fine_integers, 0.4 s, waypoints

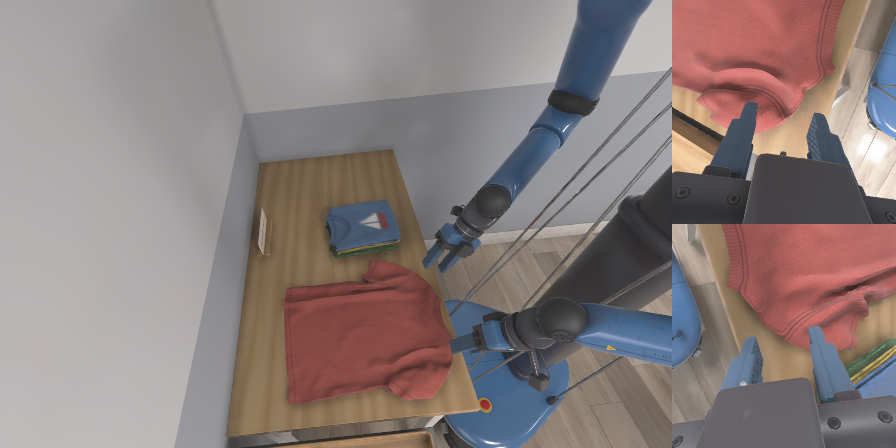R 292 -105 85, 49 15 -86, 87 -6 49, 45. L 294 115 84, 48 -16 -86, -88 -3 -48, 48. Base. Camera 563 336 815, -2 -65 -76, -99 11 -6
29185,-10476,8501,20043,19711,6925,4491,29351,11496,8446,-19879,20061,-6851,4795,0,0,0

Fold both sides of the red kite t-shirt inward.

31282,-11537,8713,23260,16918,5918,5074,31465,12556,8673,-23054,17255,-5902,4892,-17,-1,-2
